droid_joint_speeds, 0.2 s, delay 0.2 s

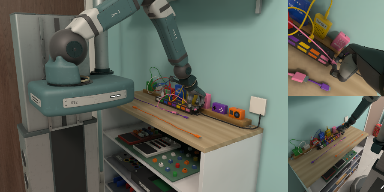R joints -89 50 102 -9 9, 50 602 26, -10 1 -100, 15 99 0, 2, tips 18 34 107, 18 57 108, 7 45 63. Torso joints 712. Base. Camera 813 -273 376, -78 58 -24, 60 80 1

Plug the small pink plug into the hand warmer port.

[0.00, 0.07, -0.03, -0.03, 0.00, 1.00, -0.007, -0.011, 0.001, -0.002, 0.007, 0.001, 0.000, 0.000, 0.000, 0.000, 0.000, 0.000, 0.00]
